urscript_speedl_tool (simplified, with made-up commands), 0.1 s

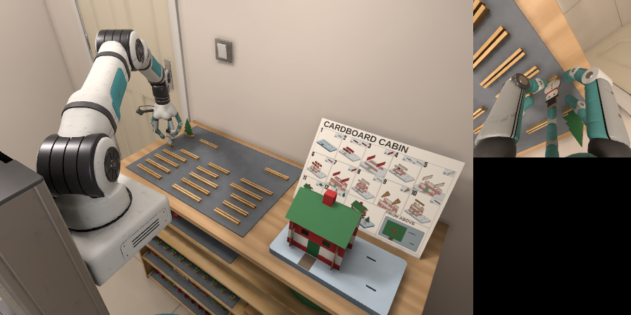R -306 702 1148, -1 100 0, 62 1 79, 45, tips 0 -26 147, 41 -13 147, 19 26 147, -19 26 147, -41 -13 147. Base. Camera 1577, -1 59 81, 100 1 0

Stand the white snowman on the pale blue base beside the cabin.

speedl(in_tool([0.002, 0.002, 0.056, 0.00, 0.00, 0.00]), a=5)
rq_move(181)
set_thumb([0.000, 0.000, 0.000])
set_index([0.000, 0.000, 0.000])
set_middle([0.000, 0.000, 0.000])
set_ring([0.000, 0.000, 0.000])
set_little([0.000, 0.000, 0.000])
set_base([0.000, 0.000, 0.00])
